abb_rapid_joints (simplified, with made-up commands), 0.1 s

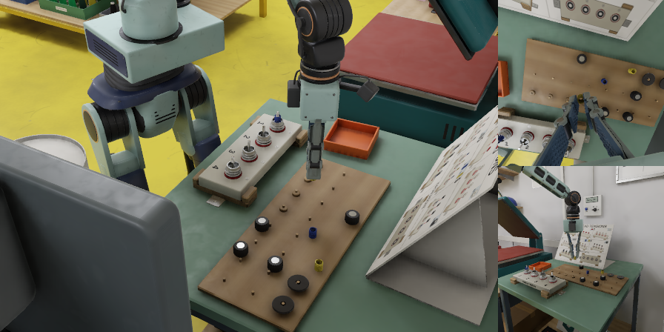R joints -7 43 -14 80 11 58 -58, 612 -22 121, 1 0 -100, 74 -67 1, 13. Torso joints 443. Base. Camera 1208 -640 771, -62 49 -61, 63 78 -1
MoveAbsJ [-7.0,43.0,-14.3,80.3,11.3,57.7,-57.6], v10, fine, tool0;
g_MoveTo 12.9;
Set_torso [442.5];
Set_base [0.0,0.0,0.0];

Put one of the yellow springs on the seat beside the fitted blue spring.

MoveAbsJ [-10.7,36.2,-16.1,91.5,11.4,54.0,-57.2], v500, fine, tool0;
g_MoveTo 8.0;
